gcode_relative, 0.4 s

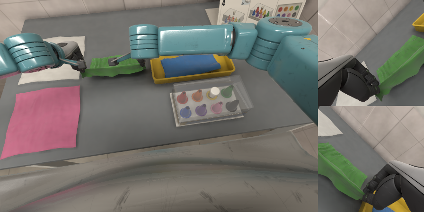R 507 -2 100, 6 0 -100, 100 -1 6, 0, tips 13 32 123, 20 43 123, 7 47 124. L 509 212 101, 6 0 -100, -100 1 -6, 0, tips 16 -35 124, 22 -48 125, 4 -44 124. Base. Head -9 66. Camera 119 -9 544, 40 -6 -91, -15 -99 0

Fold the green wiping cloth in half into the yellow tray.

T1 G91 G1 X-26.3 Y0.9 Z-17.5 A0.0 B0.6 C0.0 S0.0
T2 G91 G1 X-25.4 Y0.3 Z-19.1 A0.0 B0.4 C0.0 S0.0
